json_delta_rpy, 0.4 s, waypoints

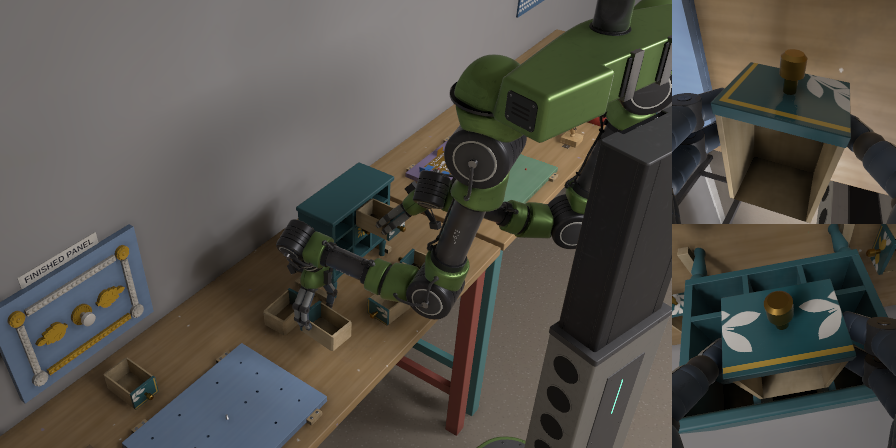R 471 103 243, 57 25 -78, -27 96 11, 65, tips 0 -40 145, 12 41 147, -12 43 147. L 420 382 102, -23 20 -95, 23 -94 -25, 67, tips 0 43 145, 12 -40 146, -12 -42 147. Base. Camera -674 1073 1375, 65 -45 -61, -58 -81 -2

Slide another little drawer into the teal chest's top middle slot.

{"right": {"position": {"x": 39.2, "y": 11.2, "z": 0.0}, "rotation": {"roll": 0.0, "pitch": -0.1, "yaw": 0.0}, "grip": 0.40, "thumb": {"thumb_x": 0.0, "thumb_y": 24.4, "thumb_z": -5.6}, "index": {"index_x": 0.0, "index_y": -20.0, "index_z": -3.0}, "middle": {"middle_x": 0.0, "middle_y": -24.0, "middle_z": -4.0}}, "left": {"position": {"x": -0.5, "y": -0.1, "z": 0.4}, "rotation": {"roll": -0.1, "pitch": 0.0, "yaw": 0.0}, "grip": 0.41, "thumb": {"thumb_x": 0.0, "thumb_y": -25.6, "thumb_z": -4.9}, "index": {"index_x": 0.0, "index_y": 20.8, "index_z": -3.0}, "middle": {"middle_x": 0.0, "middle_y": 21.9, "middle_z": -3.0}}}
